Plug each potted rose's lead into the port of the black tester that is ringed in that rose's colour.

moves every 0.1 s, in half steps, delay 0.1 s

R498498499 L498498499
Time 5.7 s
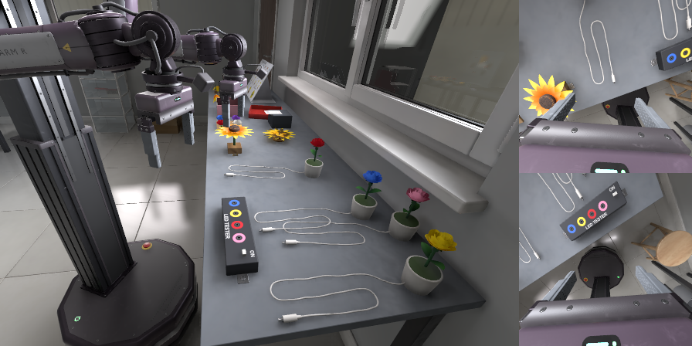C530 R455560363500600500470500405110e366516349 L480566441500600500470500405110e392515463

B500500503
B502499509
B503498519
B505497529
B507496538
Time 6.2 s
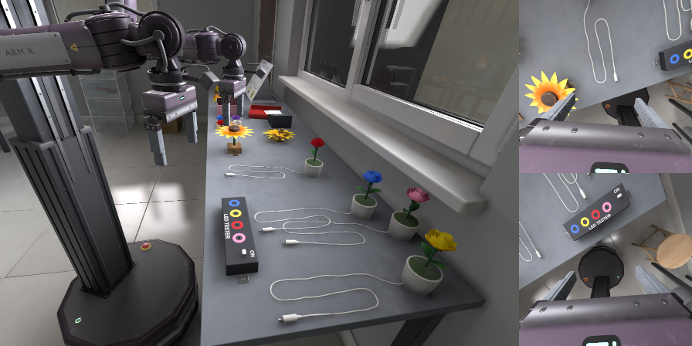C530 R458559365500600500474500403110e369517348 L479566445500600500474500403110e391515462

B508495545
B509495553
B510494560
B511494565
B512494570
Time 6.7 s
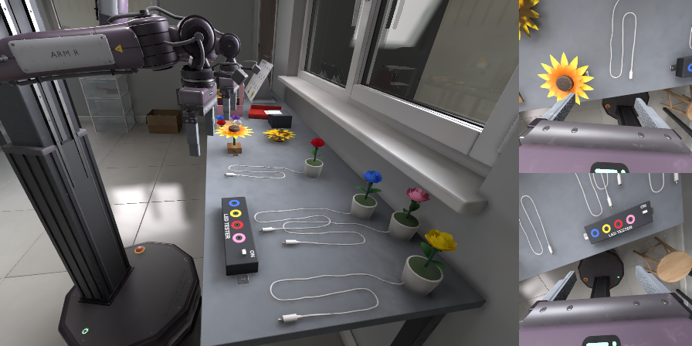C530 R469559379500600500494500400110e384517344 L474566461500600500494500400110e384515461

B513493574
B514492577
R498500499 B514492579
B514493579
B513493578
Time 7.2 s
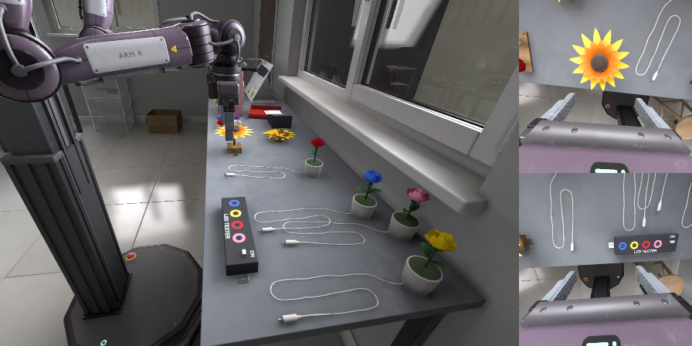C530 R480560402500600500523500403110e408517344 L461566482500600500523500403110e375515456

B513493576
B513493573
B512494569
B511494564
B510494558
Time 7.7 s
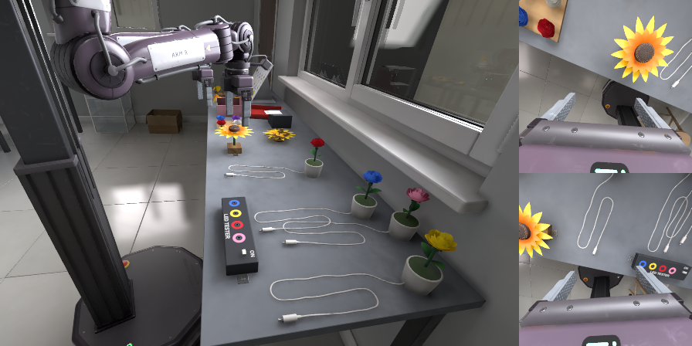C530 R483560427500600500550500413110e431516352 L443566499500600500549500413110e368515449

B509495551
B507496543
B506496535
B505497526
B503498517
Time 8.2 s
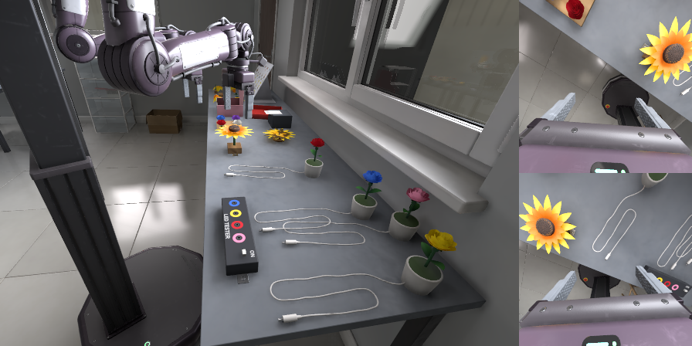C530 R482559442500600500564500423110e445516360 L430566506500600500564500423110e364515444

B501500508
hold
hold
hold
hold
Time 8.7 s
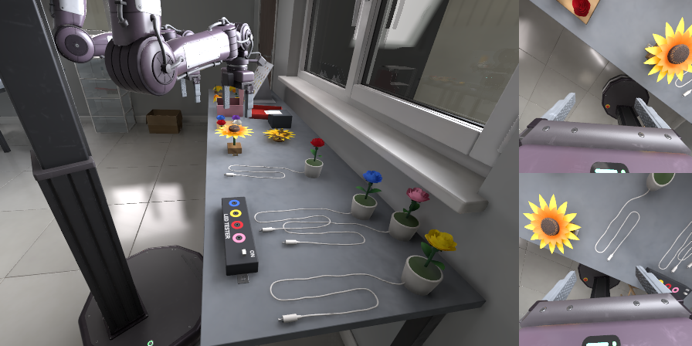C530 R482559444500600500566500424110e447516361 L428566507500600500565500424110e363515443

hold
R499502497 L499502497
R499514497e499516502 L499514497e502516501
R499530497e501534503 L499530497e501534503
R499540497e501542503 L499538497e501542503
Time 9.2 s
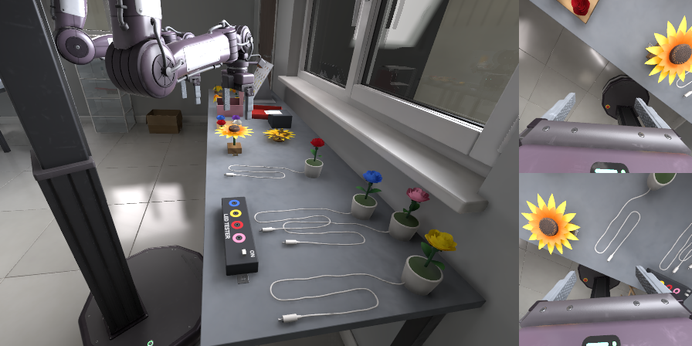C530 R482562444500600500565500424110e447518361 L428569506500600500565500424110e364516443

R500538500e501540503 L500538500e501542503
R499530497e501536503 L500532500e501536503
R499516497e499520502 Le502520501
L499502497
hold
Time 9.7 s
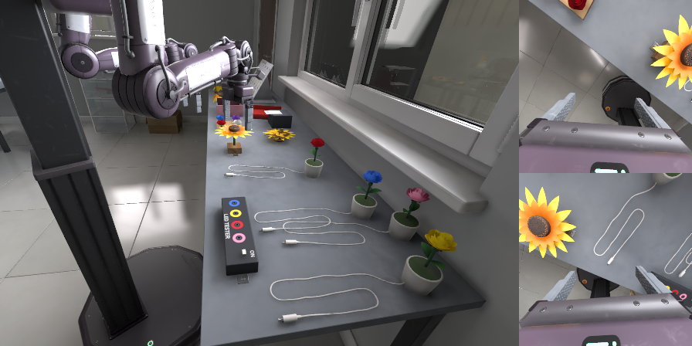C530 R482570444500600500566500424110e447527361 L428576507500600500565500424110e364526443

hold
hold
R500498500
R503498505501500496500
R508496513505498491500 L499498497
R516492522509498486500
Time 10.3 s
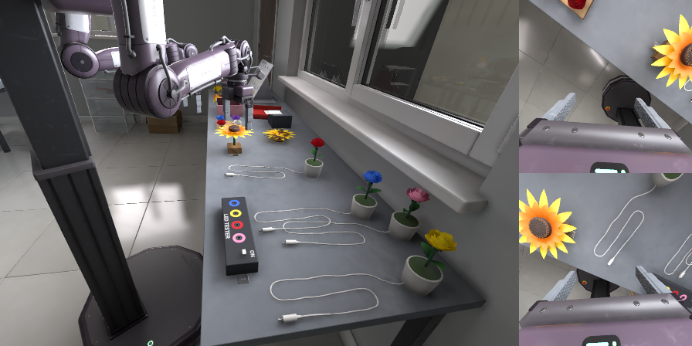C530 R482570445502600501566499425110e448527361 L428577507500600500565500424110e364526443

R521488532513496481500
R526488542516494476500
R526488549519492473500
R522488549524490472500
R519492546525488475500
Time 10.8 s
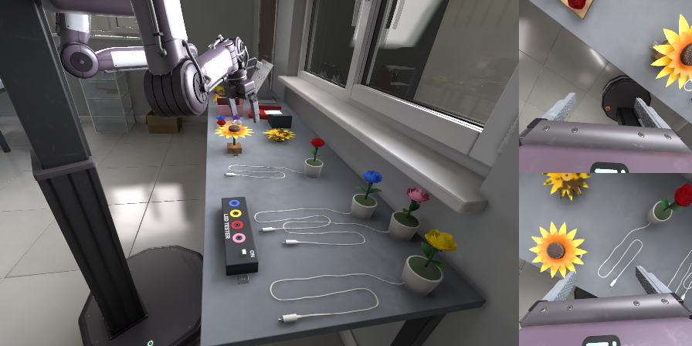C530 R489567457523596516569495428110e461526359 L428577507500600500565500424110e364526443

R513498538526486479500e587470484
R507510523524484485500e595460480
R506526502520484492500e592450475
R507540479515486501500e587442472
R512552451508490507500e583432466
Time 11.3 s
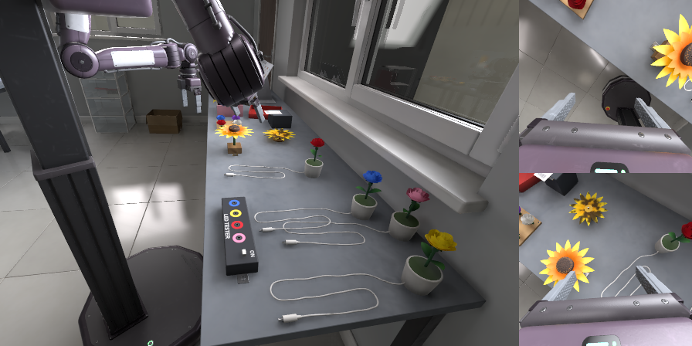C530 R492570463533586539578498437110e487516354 L428577507500600500565500424110e363526443

R520562420501494515500e576424462
R530564390493502521500e567416457
R538562365486510525500e555414455
R540556345481518527500e544412455
R538544332477528530500e530416453
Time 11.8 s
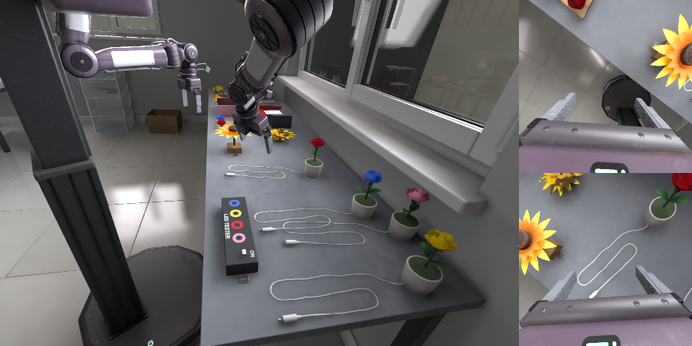C530 R500588435519592534576509435110e506494343 L428577506500600500565500424110e363525443

R536530326476536530500e518420451
R526516330474540527500e509426454
R515504339475542525500e499436458
R503496356477542524500e493446462
R496492377480542523500e490458467
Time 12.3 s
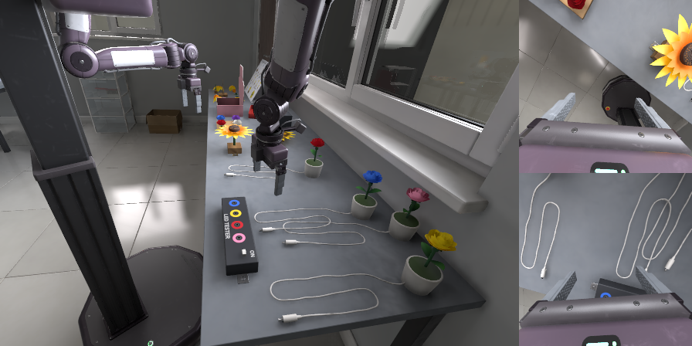C530 R507593388500600509545508411110e510472329 L428576506500600500565500424110e363525443

R491490398484536518500e487468470
R488488420487530513500e488474477
R486490445491522510500
R491492470494512506500
R494496485497506503500
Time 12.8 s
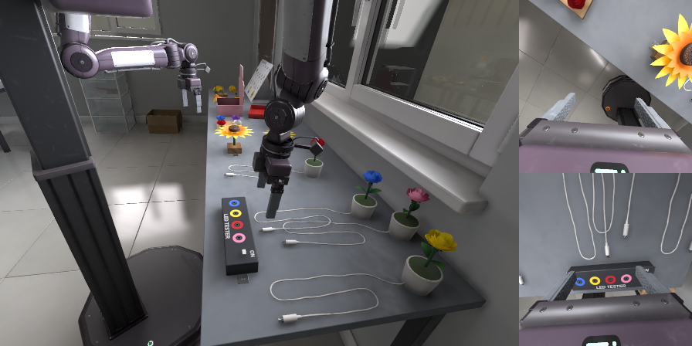C530 R505591365487599499516501401110e507463321 L428576506500600500565500424110e364526443

hold
hold
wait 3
R495498503
hold
hold
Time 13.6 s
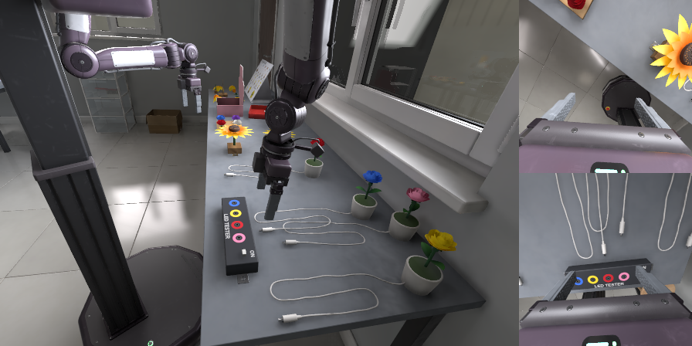C530 R505591365486599498515500401110e506463320 L428577506500600500565500424110e364526443

R500508500499500504460
R502520501498500508460
R506538502498498514460
R511554504498498520500
R513560504494500523460
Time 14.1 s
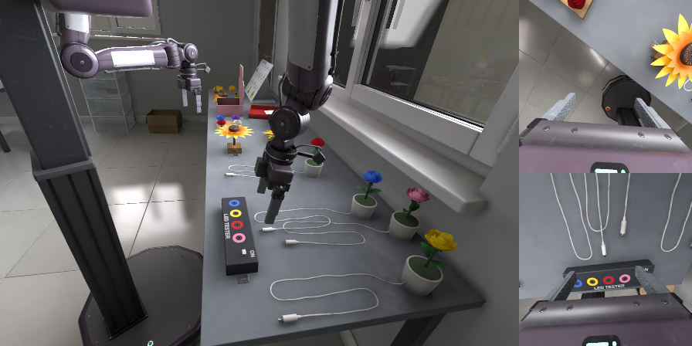C530 R506596365480598497515500401102e509467324 L428576506500600500565500424110e364526443

R511558504495500522460
R508542502497498516460
R503524499499498508464
R500508500499500502500
hold
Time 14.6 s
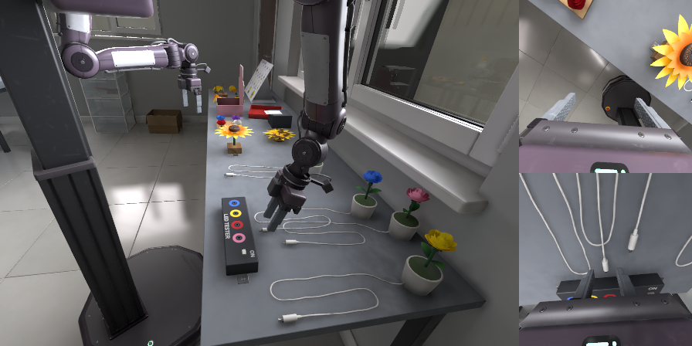C530 R509609366463593494516500401033e513479339 L428577506500600500565500424110e363526443

R498498499500500500500
hold
hold
R499508502e504504514
R499518504
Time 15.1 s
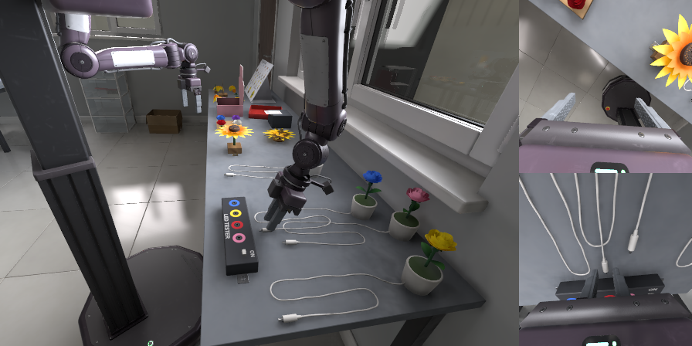C530 R509609365463593494516500401026e513479339 L428577506500600500565500424110e364526443

R499520504
R498518499
R498512499
hold
R498500499
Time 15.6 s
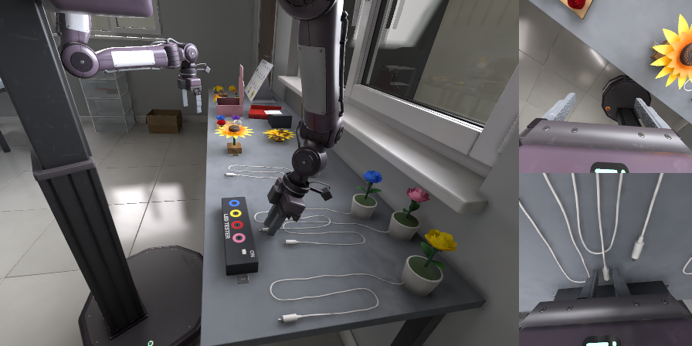C530 R509614366463593494516500401026e513483343 L428577506500600500565500424110e363526443

R497500501501500498474
R497498501
hold
hold
hold
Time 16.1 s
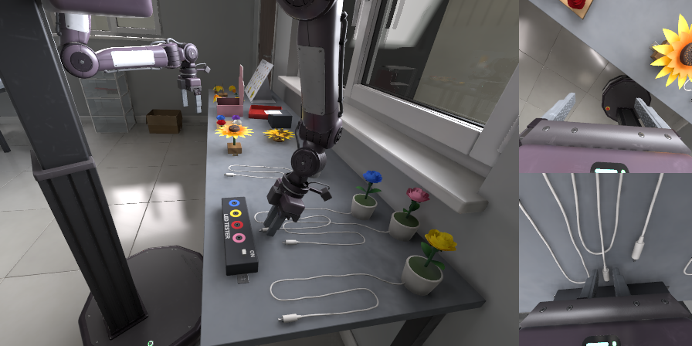C530 R509614366463593494516500401022e513483343 L428577506500600500565500424110e363526443

hold
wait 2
R498494499
R497490501
R497480503501498496500
R497472503505496491500
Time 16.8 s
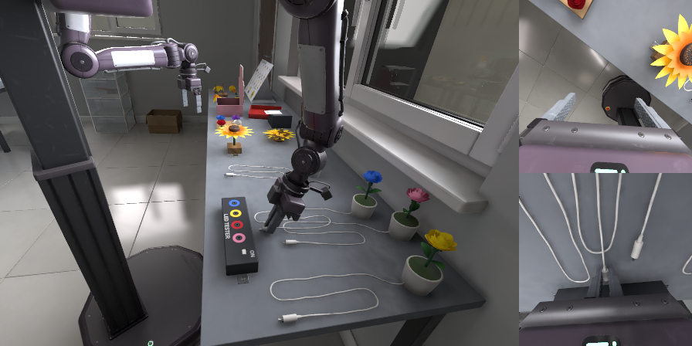C530 R509614366463593494516500401011e513482342 L428577506500600500565500424110e364526443

R497468503510494482500
R494466504512492475500
R491464508516490470500
R488466511517488468500
R488468511517488468500
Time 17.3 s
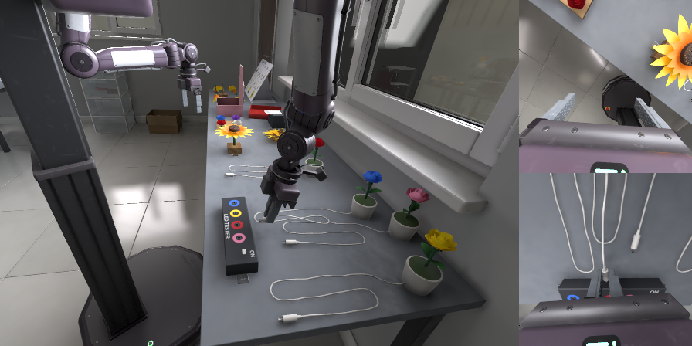C530 R508605367482598501523506403011e510472329 L428577506500600500565500424110e363526443

R486468512517490468500
R482468515517490468500
R480472515517490468500
R478474516517490468500
R477476518517488468500
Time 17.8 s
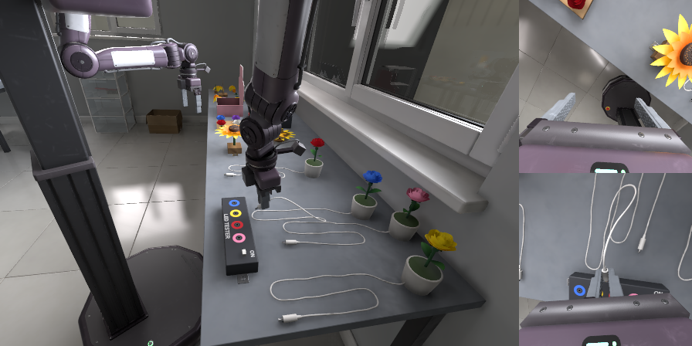C530 R504597371512598516536511407011e504464318 L428577506500600500565500424110e364526443

R477480518517488468500
R477482520519490468500
R475484519519490468500
R475486519518490466500
R475488519518490466500
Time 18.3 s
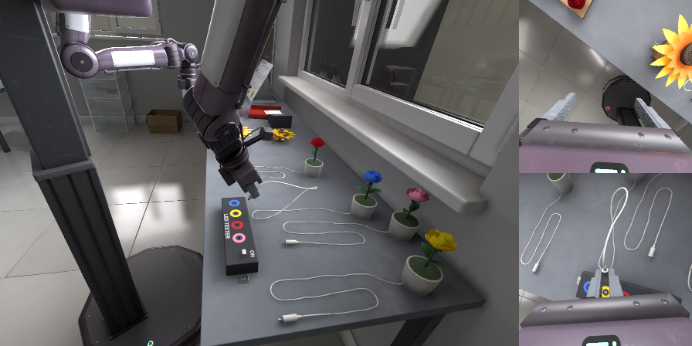C530 R498592376537587534549513414011e503470318 L428577506500600500565500424110e364526443

R473490519518490466500
R472494520518488466500e463582515
R473498519517490468500e448578504
R474504517517490468500e440574504
R474506517518490466500e433570505
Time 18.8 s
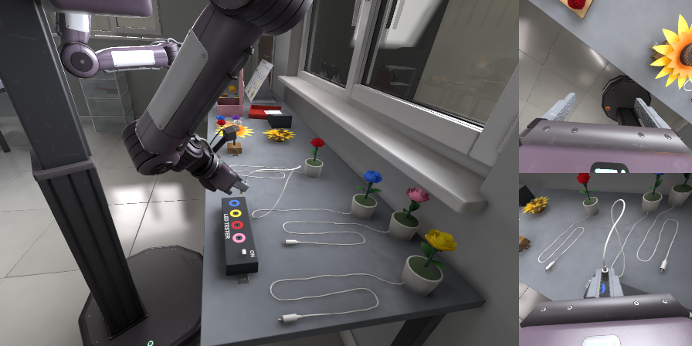C530 R491590381556565551561508421011e495491323 L428577506500600500565500424110e364526443

R477510513517490468500e420558493
R482514511516490471500e415546485
R487514502511494480500e432530488
R490510499506496487500e457518496
Re481508500
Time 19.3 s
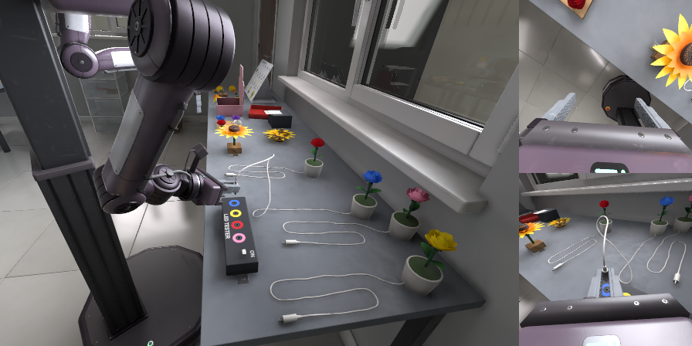C530 R486593384566540564569501428011e475505322 L428577506500600500565500424110e364526443

hold
hold
hold
hold
hold
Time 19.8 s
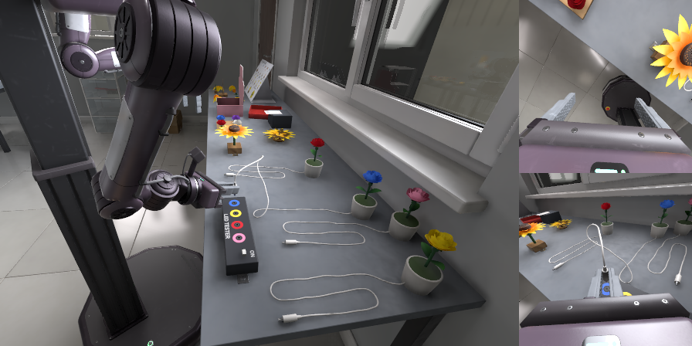C530 R486594384566538565570500429011e473506322 L428577506500600500565500424110e364526443

hold
hold
hold
hold
R496512499e485506499
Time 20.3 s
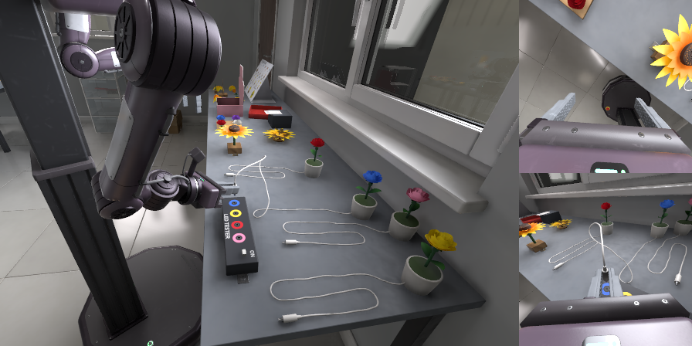C530 R486594384566538565570500429011e473506322 L428577506500600500565500424110e364526443

R494524498e473512500
R494526498e472512501
R496522501e478510503
R498518499e482508505
R498516499e484508503
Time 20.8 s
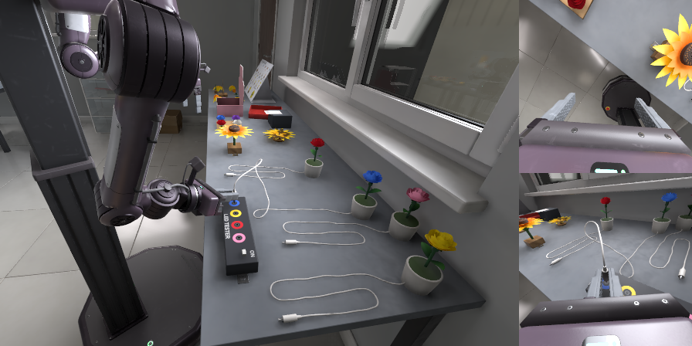C530 R485600384566538565570500429011e467509322 L428577506500600500565500424110e364526443

R498514499e482508503
R496516499498500499500e482508503
R498520499e484506503
R498522499e487506502
hold
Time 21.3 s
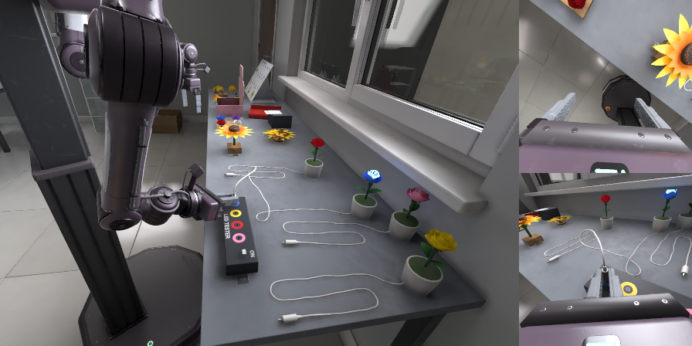C530 R485603384567536565570500428011e462511323 L428577506500600500565500424110e364526443

hold
hold
hold
hold
hold
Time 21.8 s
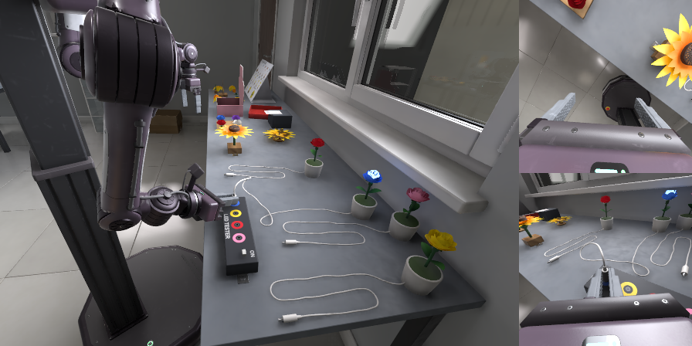C530 R485603384567535565570500428011e461511323 L428577506500600500565500424110e364526443

hold
hold
hold
hold
hold
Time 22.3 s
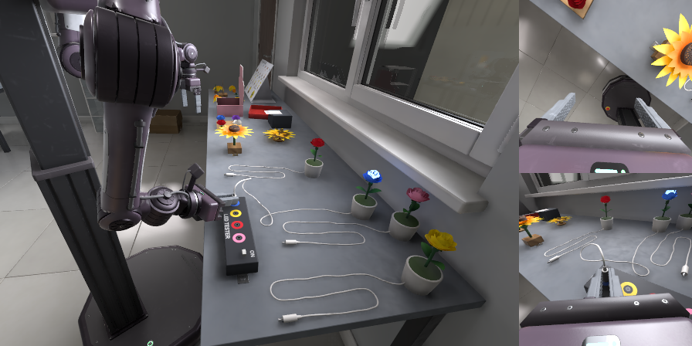C530 R485603384567535565570500428011e461511323 L428577506500600500565500424110e364526443

hold
R499506497
R498498499
hold
hold
hold
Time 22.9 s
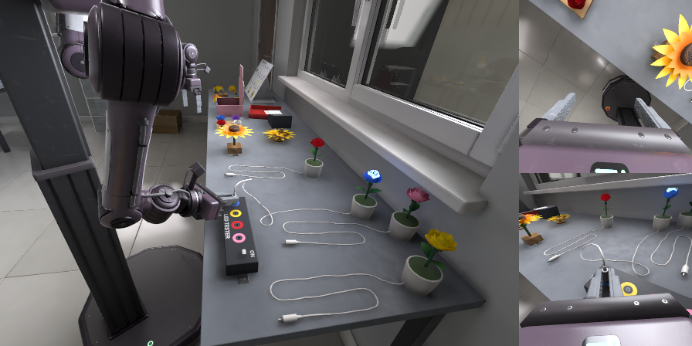C530 R485603384566538565570500429011e463510322 L428577506500600500565500424110e364526443

R497498497500500500515
hold
hold
hold
R498498499
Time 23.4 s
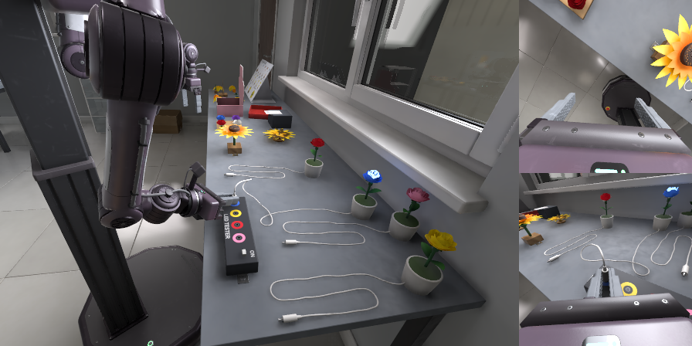C530 R485603384566538565570500429017e463510322 L428576506500600500565500424110e364526443

hold
R498498499
R495494496499502504500e499488485
R492488491494504511500e505474472
R490474484492508518500e521456461
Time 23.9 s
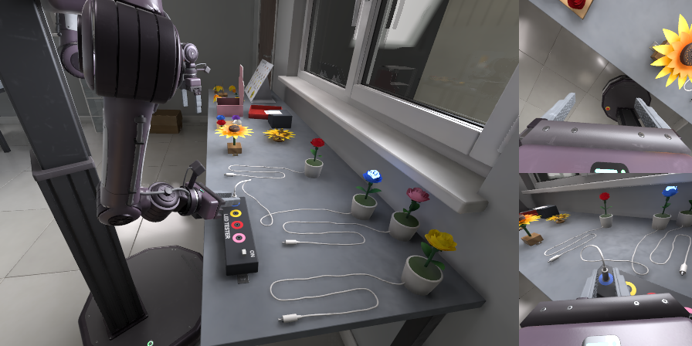C530 R485602383566540564569501428026e463509320 L428577506500600500565500424110e364526443

R492462480489510526500
R502458480488512530500
R515460480486512531500
R524464478486512531500
R530468478488514532500
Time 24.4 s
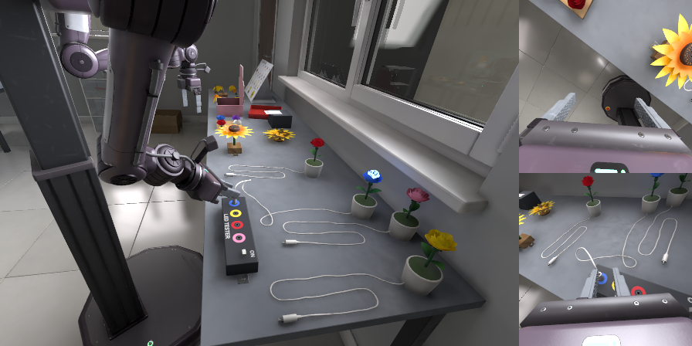C530 R486592377558564551560509420026e475492310 L428576506500600500565500424110e364526443

R536474480487514534500
R540480480487512534500
R541484478488512532500
R542490476488512532500
R542494476485512533500
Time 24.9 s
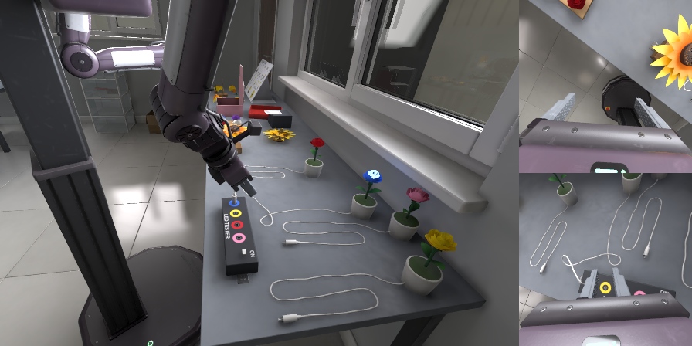C530 R497586371540585535545516412026e493468309 L428577506500600500565500424110e364526443

R542498476485514533500
R542504474485514533500
R540508473485512533500
R538512473487514534500
R538516473485514533500
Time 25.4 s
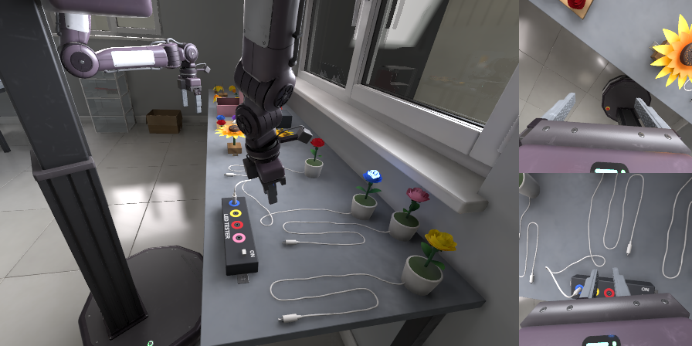C530 R510587364515597520529515405026e501453313 L428577506500600500565500424110e364526443

R536520474485512533500
R533526475485512533500
R528532478485514533500
R523536480485514533500
R516540482485512533500
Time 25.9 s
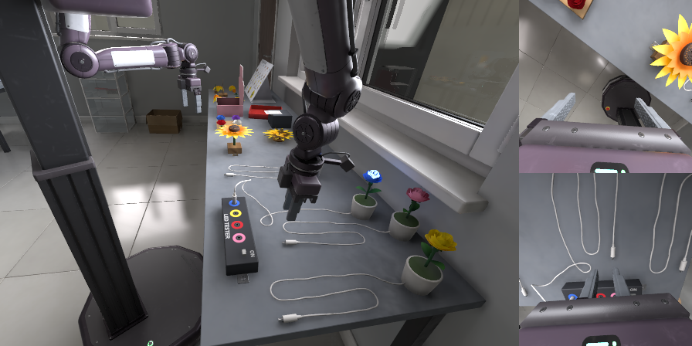C530 R520595358486599507512508401026e500467314 L428576506500600500565500424110e364526443

R511544487486512531500
R501546490488510525500
R498542493492506518500
R496532492495502509500e510532545
R497518495
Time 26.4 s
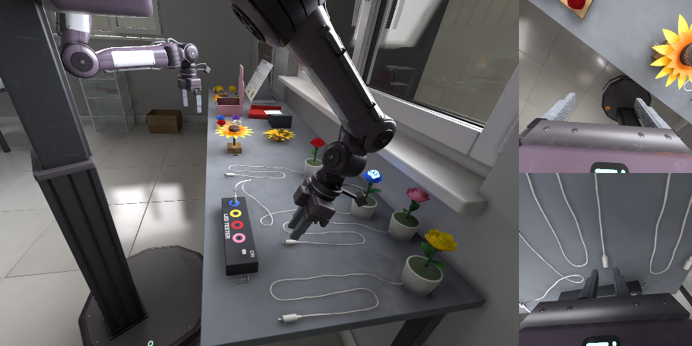C530 R523607355462593500502501400026e501491329 L428577506500600500565500424110e364526443

R497508497
hold
hold
hold
R502508501
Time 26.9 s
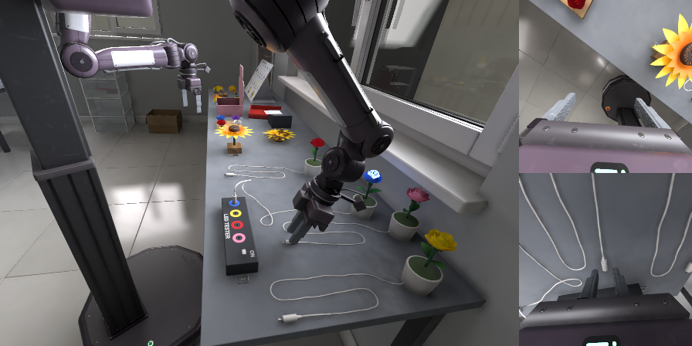C530 R522609355463593499502500400026e502492332 L428577506500600500565500424110e364525443

R503518503
R501520503
R500516500
R497510501
R497506501
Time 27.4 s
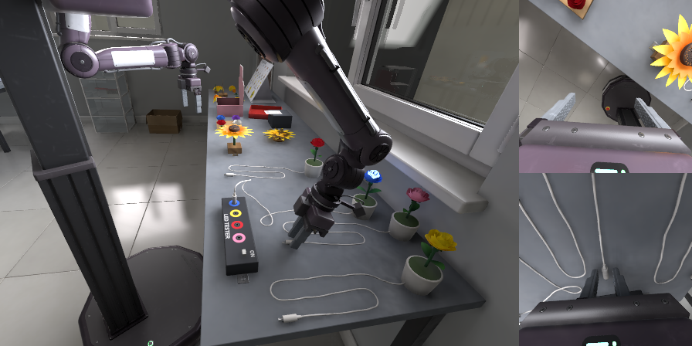C530 R523614355463593499502500400026e502495337 L428577506500600500565500424110e364525443

hold
hold
R498496499500500500474
hold
hold
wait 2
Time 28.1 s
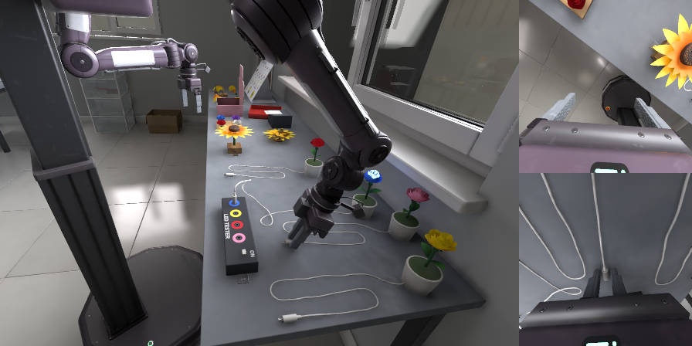C530 R524614355462593499502500400012e502496338 L428577506500600500565500424110e364525443

hold
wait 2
R498494499
R500486500501498498500
R502474501502498494500
R504466499504496489500
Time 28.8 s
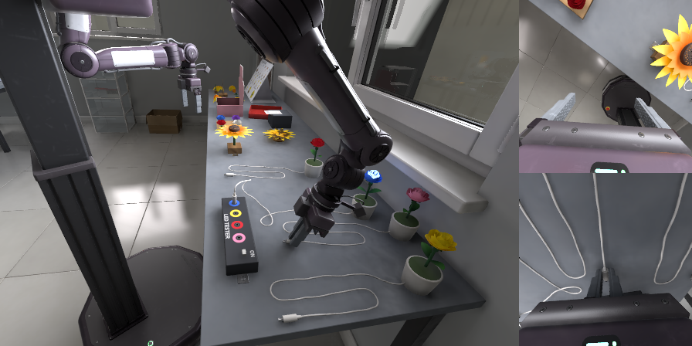C530 R524613355463593499503500400010e502495336 L428577506500600500565500424110e364525443

R504460499509492480500
R500456500513490473500
R497454501514488469500
R492454504514486469500
R488454504515486467500
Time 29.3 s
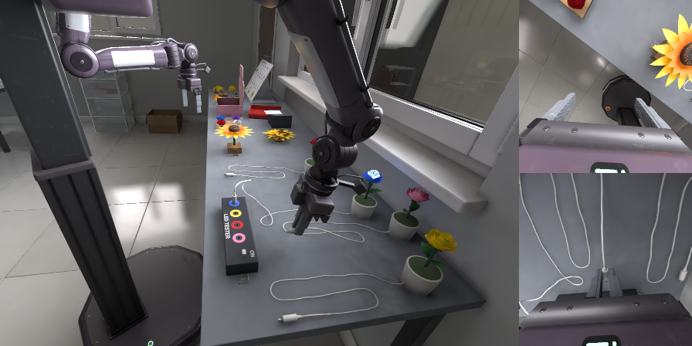C530 R525602355483598505511507401010e499479319 L428576506500600500565500424110e364525443

R482456503515486467500
R475460500515486467500
R471462499515486467500
R467466498518486466500
R465472497518488466500
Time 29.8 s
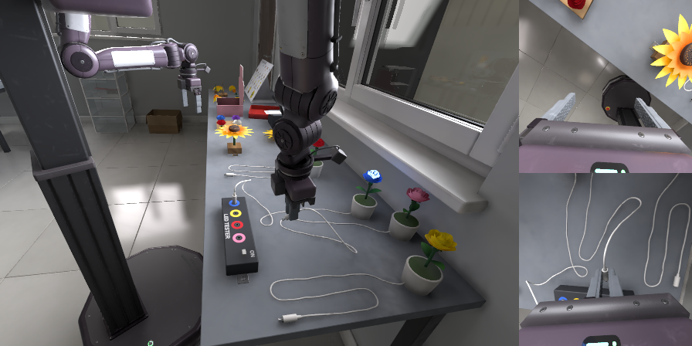C530 R520591355512598517528513405010e501454313 L428577506500600500565500424110e364526443

R463476496516488465500
R461480496516486465500
R459486495516488465500
R458490495516488465500
R458494495516488465500
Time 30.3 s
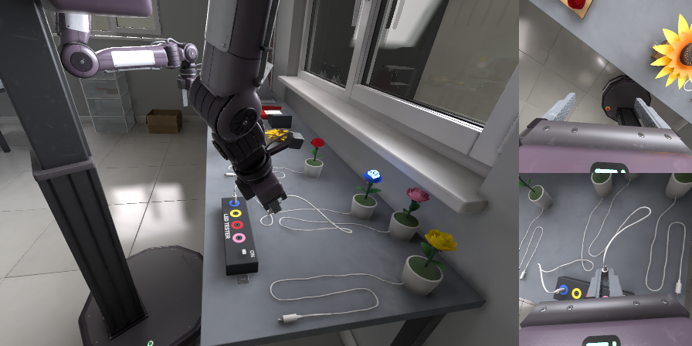C530 R509585354538586534544515412010e500454312 L428577506500600500565500424110e364526443

R458500495516488465500
R458506495514486465500
R460510493514486465500
R462516494515488467500
R467520498515488467500
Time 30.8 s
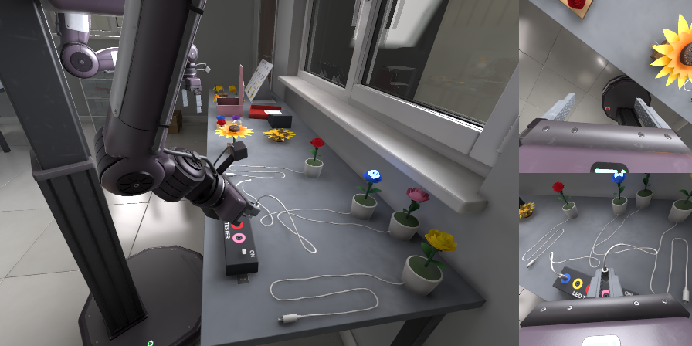C530 R498586352557564551559510420010e486475306 L428576506500600500565500424110e364526443

R473524498515488467500
R478526495512488470500e413572509
R486520498509492478500e427552510
R490514497504496487500e452534512
R496506499502498494500
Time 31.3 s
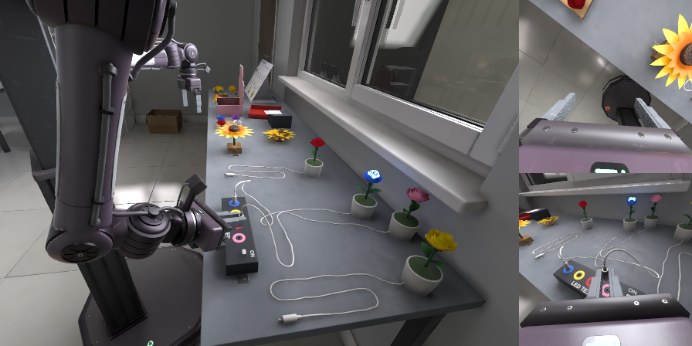C530 R491593351566540564569501428010e464495308 L428576506500600500565500424110e364526443

hold
R500500500
hold
hold
hold
